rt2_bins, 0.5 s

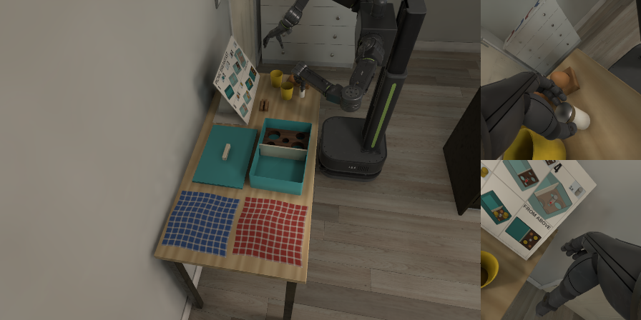R 566 58 188, 0 0 -100, 100 0 0, 81, tips 13 -10 103, 18 89 104, 3 90 105, -11 90 102, -24 88 86. L 382 238 61, 0 0 -100, 2 100 0, 37, tips 13 -15 104, 20 -64 106, 5 -64 105, -8 -33 55, -18 -33 50. Base. Camera 341 1705 1229, 18 -61 -77, -98 -20 -7

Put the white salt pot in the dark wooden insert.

0 128 128 128 128 128 128 0 128 128 128 128 128 128 128 128 128 128 128 128 128 128 128 128 128 128 128 128 128 215 128 126 128 128 135 128 128 133 128 128 128 128 128 128 128 128 128 128
